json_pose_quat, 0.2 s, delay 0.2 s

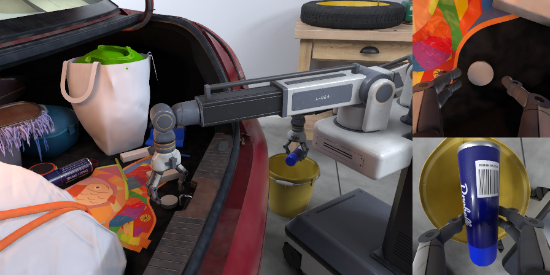R 535 -63 328, 0 -3 -100, -88 -47 1, 48, tips 0 -32 145, 12 33 146, -12 33 146. L 212 782 591, 0 -1 -100, 16 -99 1, 72, tips 0 46 145, 12 -43 147, -12 -43 147. Camera -618 1126 1193, 78 -45 -43, -51 -86 -2
{"right": {"position": [0.535, -0.063, 0.328], "rotation": [0.012, 0.856, -0.517, 0.009], "gripper": 0.048, "thumb": [0.000, -0.032, 0.145], "index": [0.012, 0.033, 0.146], "middle": [-0.012, 0.033, 0.146]}, "left": {"position": [0.212, 0.782, 0.591], "rotation": [0.004, 0.997, 0.081, -0.001], "gripper": 0.072, "thumb": [0.000, 0.046, 0.145], "index": [0.012, -0.043, 0.147], "middle": [-0.012, -0.043, 0.147]}}

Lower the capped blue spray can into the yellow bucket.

{"right": {"position": [0.535, -0.063, 0.329], "rotation": [0.012, 0.856, -0.517, 0.010], "gripper": 0.033, "thumb": [0.000, -0.003, 0.134], "index": [0.012, 0.009, 0.140], "middle": [-0.012, 0.009, 0.140]}, "left": {"position": [0.212, 0.781, 0.564], "rotation": [0.003, 0.997, 0.081, 0.000], "gripper": 0.060, "thumb": [0.000, 0.041, 0.145], "index": [0.012, -0.036, 0.147], "middle": [-0.012, -0.036, 0.147]}}
